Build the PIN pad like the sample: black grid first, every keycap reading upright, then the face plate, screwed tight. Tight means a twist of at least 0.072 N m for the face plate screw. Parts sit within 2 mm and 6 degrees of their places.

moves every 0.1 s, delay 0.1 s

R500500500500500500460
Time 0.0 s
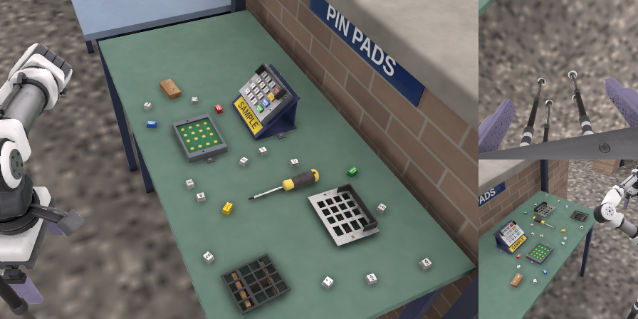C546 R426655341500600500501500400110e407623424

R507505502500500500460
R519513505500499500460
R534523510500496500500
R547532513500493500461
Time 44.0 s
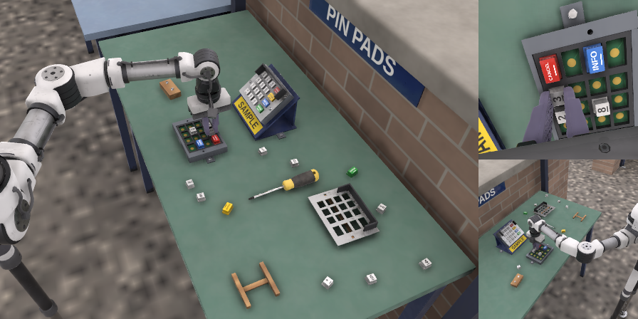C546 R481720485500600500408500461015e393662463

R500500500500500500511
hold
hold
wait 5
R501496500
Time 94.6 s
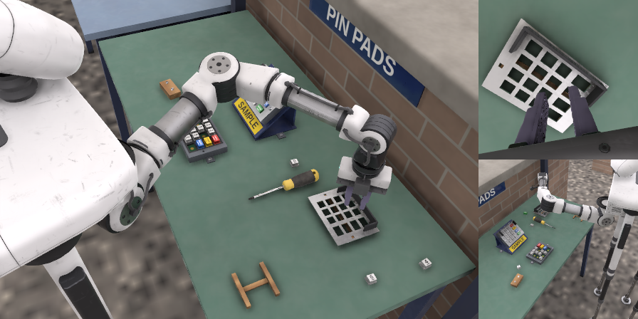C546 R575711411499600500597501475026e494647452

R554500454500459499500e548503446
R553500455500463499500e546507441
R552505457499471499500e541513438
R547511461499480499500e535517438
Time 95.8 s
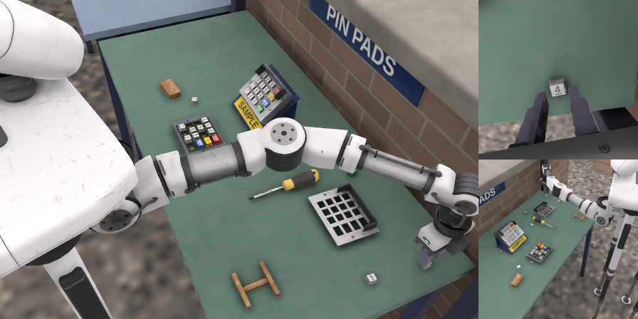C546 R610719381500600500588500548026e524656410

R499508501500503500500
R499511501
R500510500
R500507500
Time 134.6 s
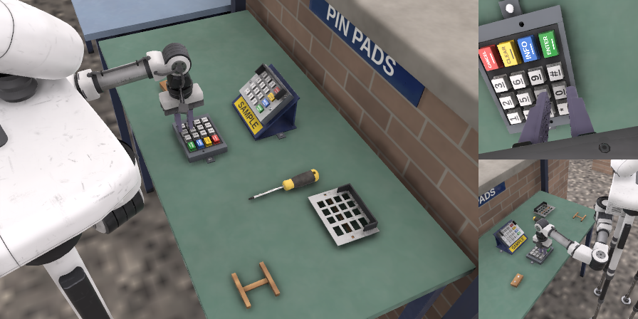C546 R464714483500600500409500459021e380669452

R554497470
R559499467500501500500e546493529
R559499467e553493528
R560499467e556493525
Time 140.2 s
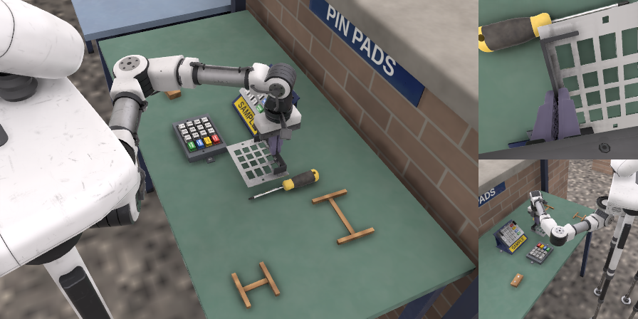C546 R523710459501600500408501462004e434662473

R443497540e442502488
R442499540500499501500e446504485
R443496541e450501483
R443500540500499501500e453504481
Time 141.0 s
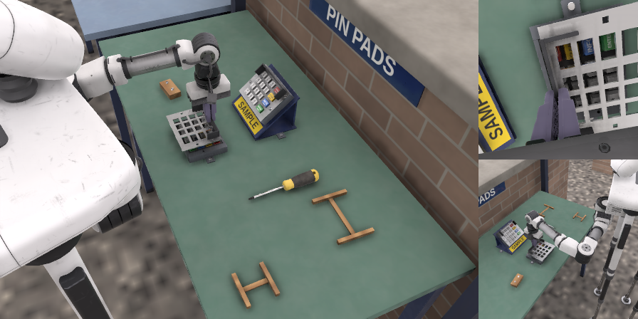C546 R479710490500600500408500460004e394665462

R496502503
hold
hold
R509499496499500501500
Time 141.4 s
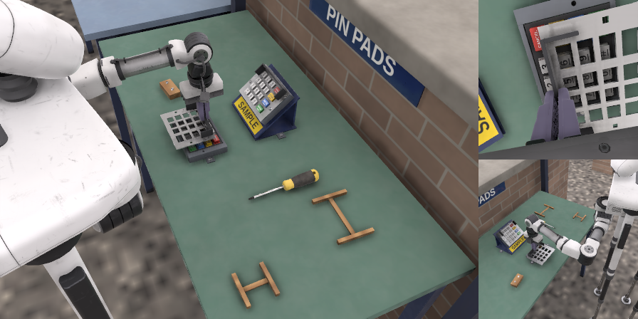C546 R476712492500600500409500459004e392666460

R518500493499500502500
R523503492
R520505494
R512506496
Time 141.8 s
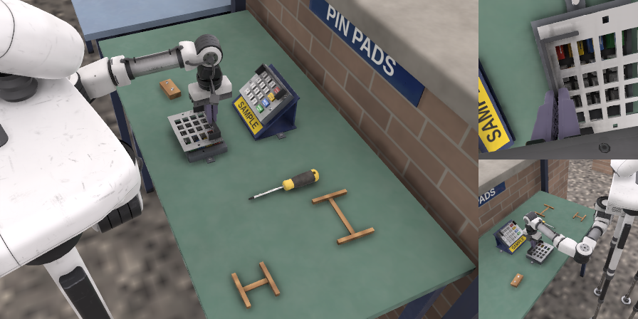C546 R483713490499600499409499459004e397666463

R504506498
R500506499
R499506500499500500500
R500505500
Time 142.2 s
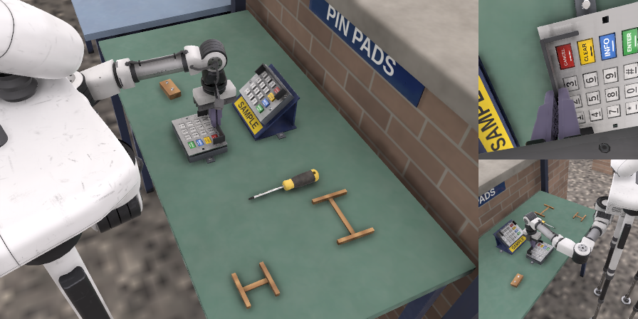C546 R485716489499600499409499459004e399668464

R500504500
hold
hold
hold
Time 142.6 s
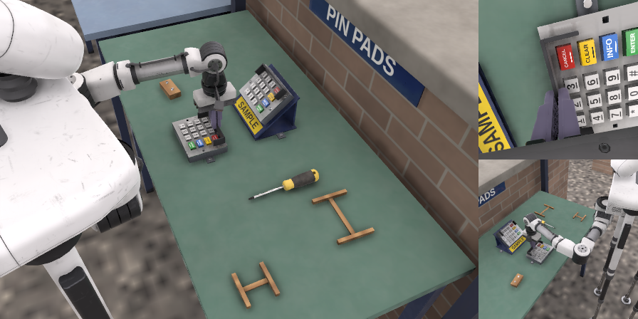C546 R485717489499600499409499459004e399669464

R500495500
R500490500
R500487500
R497488501e498492499
R483490505501500500500e487492493
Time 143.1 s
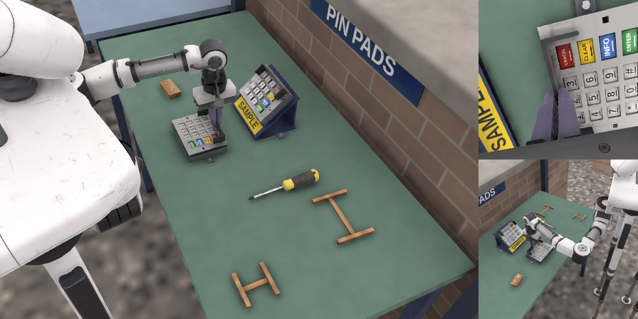C546 R485714489499600498409499459004e399668464

R470493510e476495487
R474496508501500499500
hold
hold
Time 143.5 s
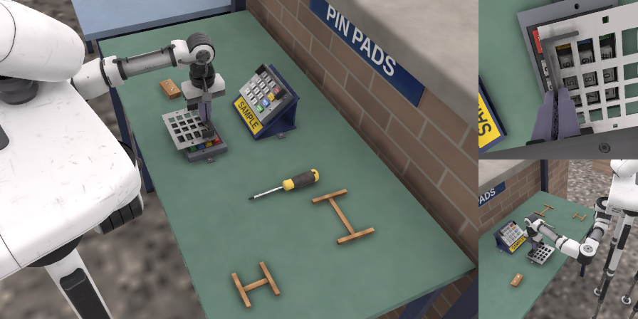C546 R477712492500600499409500459004e392666461

R501499500500500501500
hold
R505499498
R514500495499500501500
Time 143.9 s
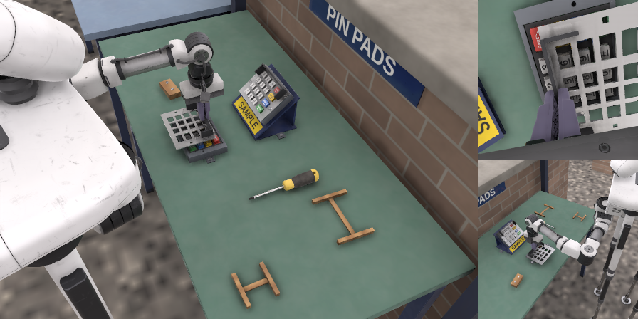C546 R476712492500600500409500460004e392666461

R521502493498500501500
R522504493
R516505495
R508506497
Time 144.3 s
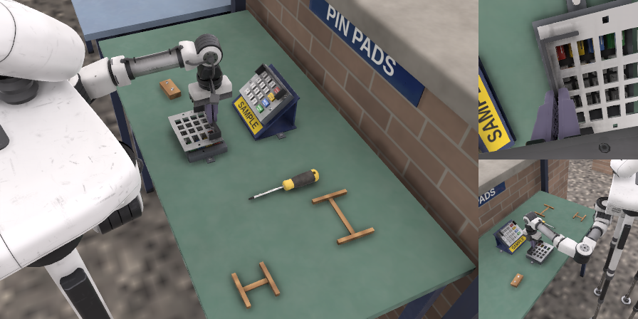C546 R483713490499600498409499459004e398667464

R502507499
R499507500
R499506500
R499508500
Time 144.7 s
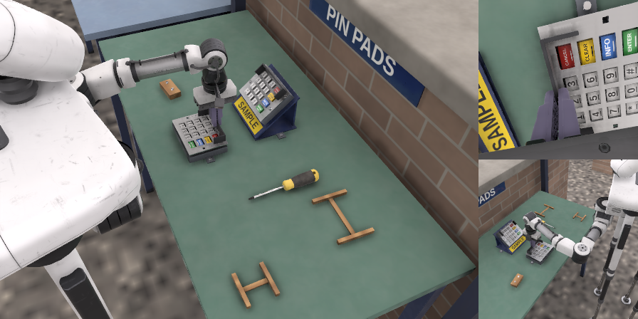C546 R485715489499600498409499459004e399668464

R500509500
hold
hold
R499503500e497499499
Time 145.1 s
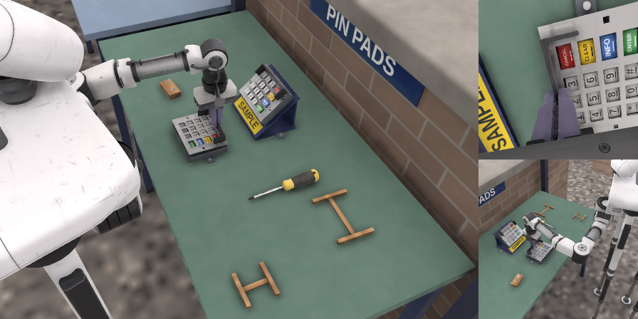C546 R485715489499600498409498459004e400668465

R499498500e497495498
R500494500
R497490501
R483489506501500500500
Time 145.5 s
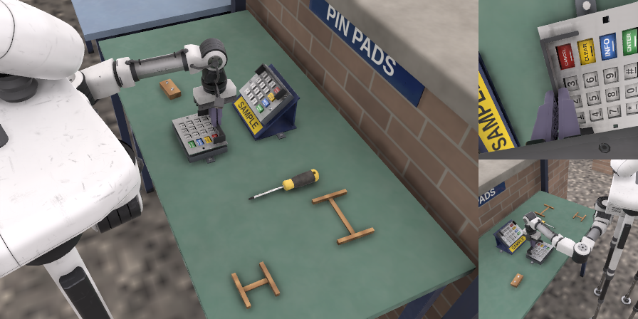C546 R485715489499600498409499459004e399667464

R470492510
R474496508501500500500
hold
hold
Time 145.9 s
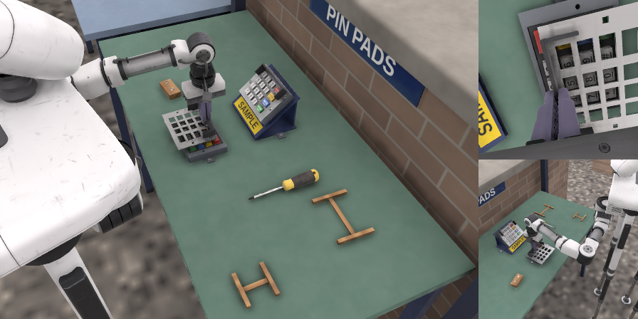C546 R476712492500600500409500459004e393667461

hold
hold
hold
R509500497499500501500
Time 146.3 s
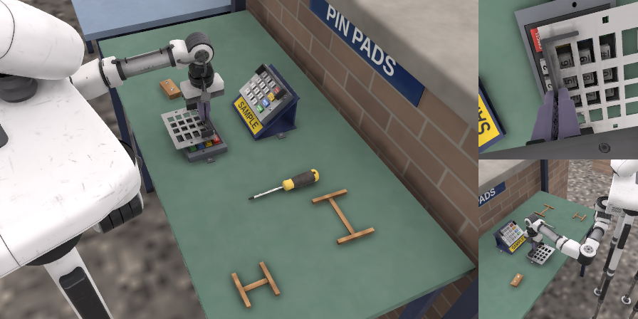C546 R476712492500600500409500460004e393666461

R517501494498500501500
R521503493
R518505494e513500507
R512506496e507501504
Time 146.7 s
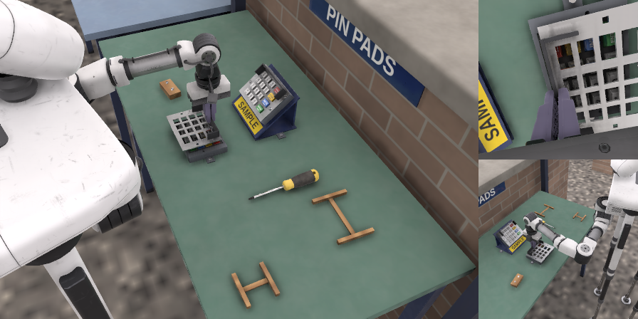C546 R482712490499600498409498460004e397667463

R505506498e504501502
R501506500e499503500
R499506500e499502500
R499505500e500502499
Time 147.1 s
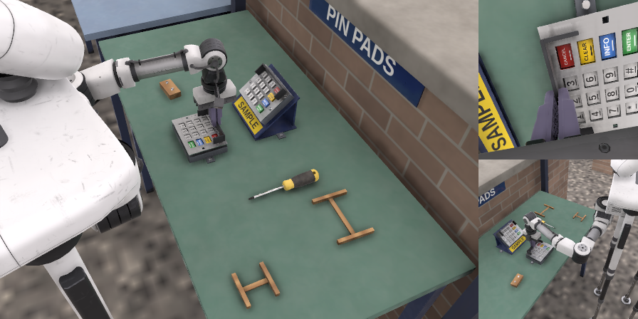C546 R485715489499600498409499460004e399668464

R499504499e499501501
R500502500
hold
hold
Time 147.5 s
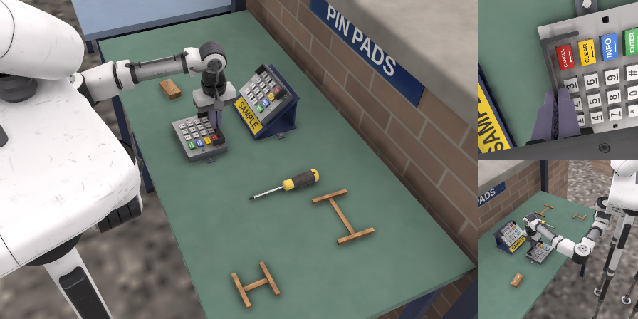C546 R485717489499600498409499460004e399668464

R500495500
R500490500
R500487500
R497488500
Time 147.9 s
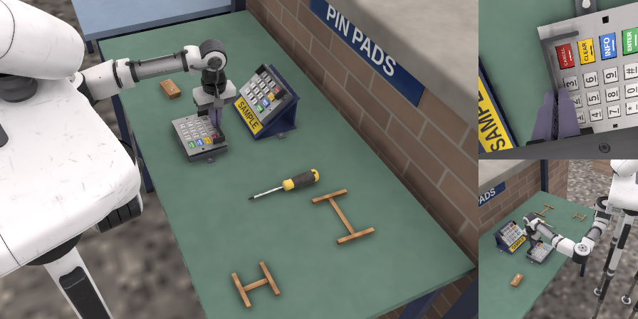C546 R485715489499600498409499460004e399668464

R484490505501500500500
R471493510
R474496508501500500500e478498488
R488498503
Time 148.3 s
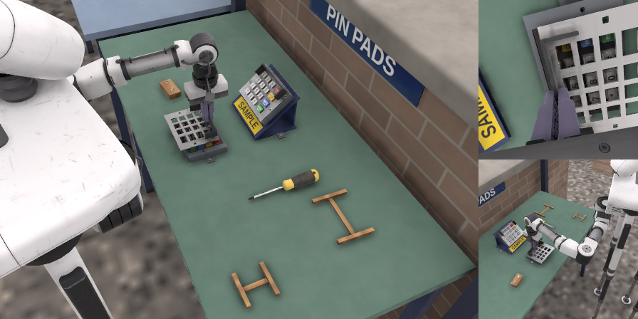C546 R477712492500600499409499460004e395667462

R499499500
hold
hold
R508500497
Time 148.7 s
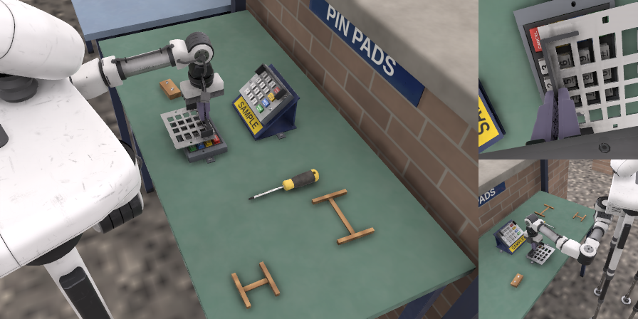C546 R476712492500600500408499460004e392666461

R518501494498500501500
R523503492
R520504494
R511506496500500500500
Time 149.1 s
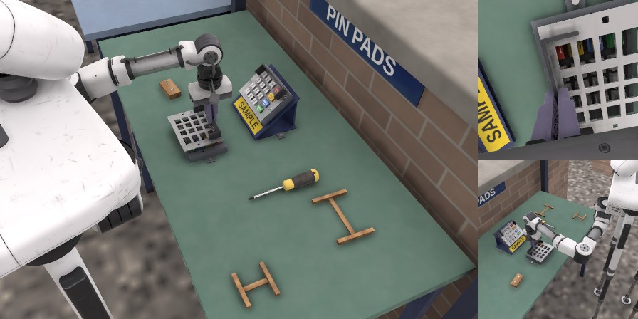C546 R483713490499600498408498460004e397666463

R504507498
R500507499
R500506500
R500504500
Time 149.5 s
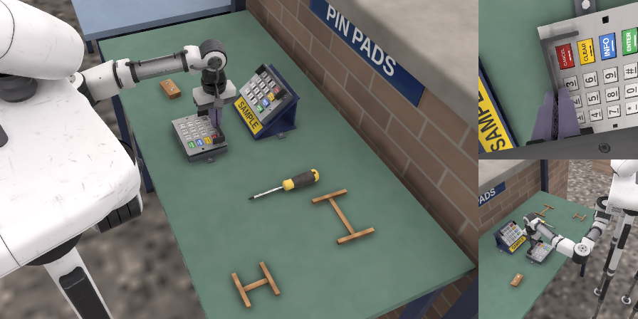C546 R485716489499600498408499460004e399668464

R500504500e499498500
hold
hold
hold
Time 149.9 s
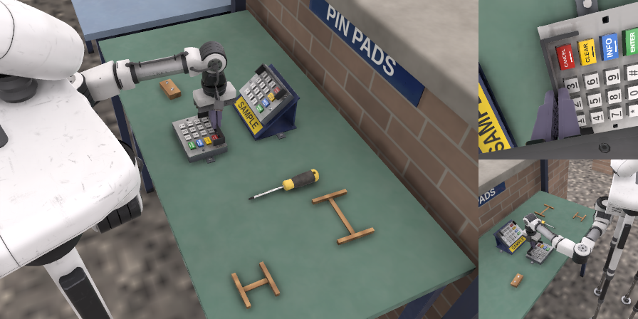C546 R485717489499600498408499460004e399668464

R499501500500500500515
hold
hold
R500501500
hold
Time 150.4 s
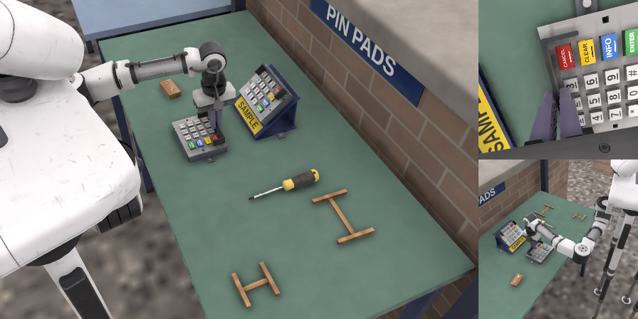C546 R485717489500600498408499460006e399668464

hold
R500496500
R500490500
R495486506500496500500
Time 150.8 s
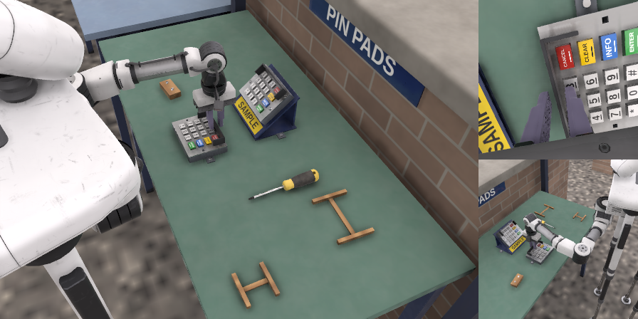C546 R485717489499600498408499460019e399668464

R487486517500489500500
R478489528500478500500
R472493535501466500500e489494494
R469497537501458501500e488493493
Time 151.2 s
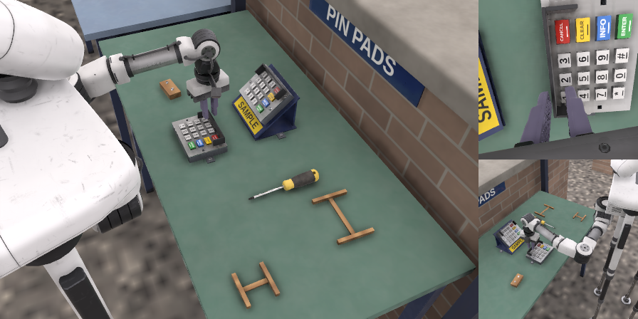C546 R479712497500600498419499442019e397666463

R469499538501455501500e490494494
R469500538500454500500e493499496
R470498539501454500500e495498497
R469500538501454500500e497498498
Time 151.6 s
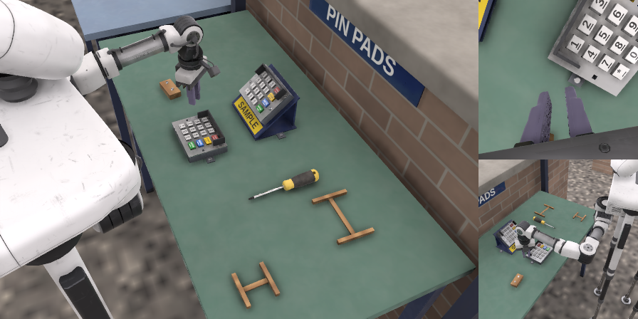C546 R466711512500600499468499405019e393664461

R469500538501455500500e500497500
R469501539500456500500e501498500
R469504539500457500500e506500504
R474510533501466500500e505504503
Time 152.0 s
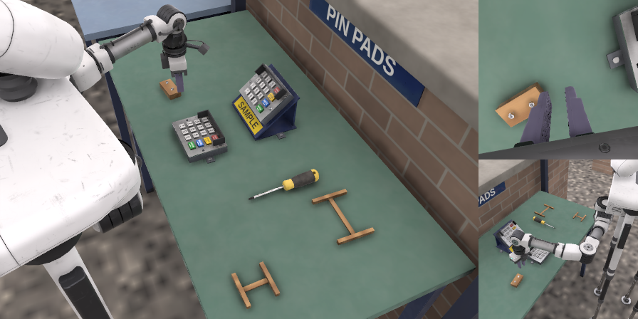C546 R454711527500600499529499404019e393663461

R482516523501480500500e503506501
R490514512501492500500e502506502
R496507505
hold
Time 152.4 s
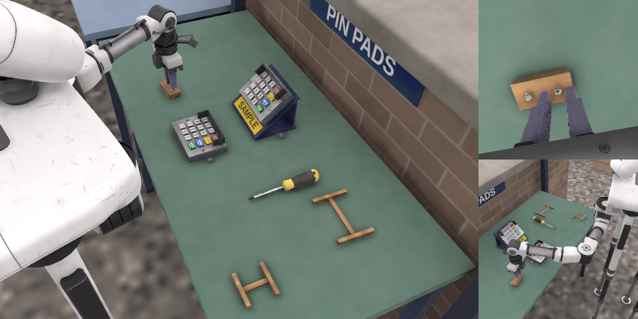C546 R447716535500600500553500415019e395665462

hold
hold
R501503499
R501507499
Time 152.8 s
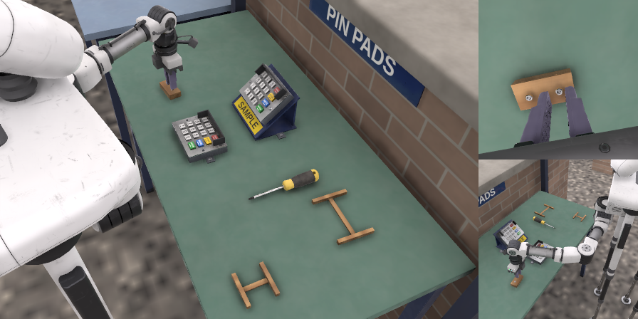C546 R447717535500600500553500415019e394666462

R501511499
R500511500
R500507500
hold
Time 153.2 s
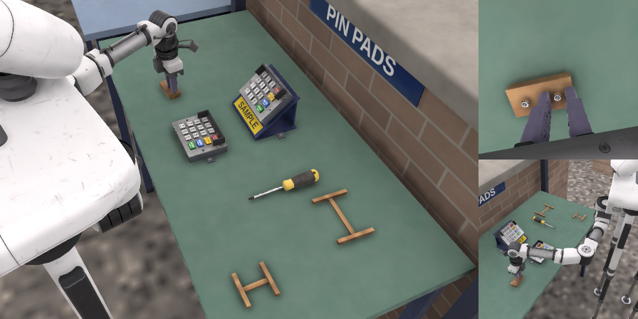C546 R448721535500600500553500415019e394668462

hold
R500500500500500500481
hold
hold
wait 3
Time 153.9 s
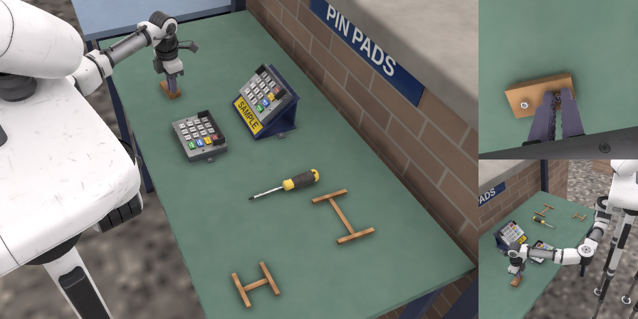C546 R448721535500600500553500415008e394668462

R500499500
R500494500
R501488499500501500500
R504484492500509500500
R507484483500519500500e494491497
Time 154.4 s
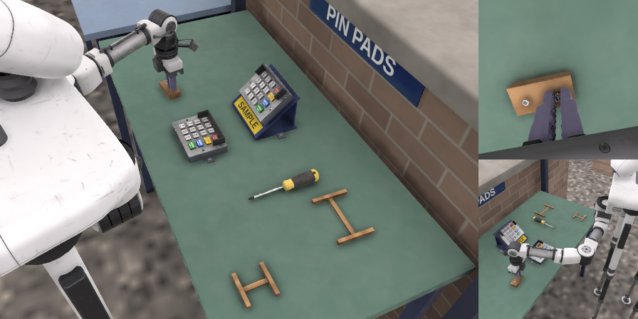C546 R448719535500600500553500415008e394667462

R510488475500531501500e489493493
R512492471500539501500e489497493
R512496470500543500500e490499494
R512499470499544500500e491500494
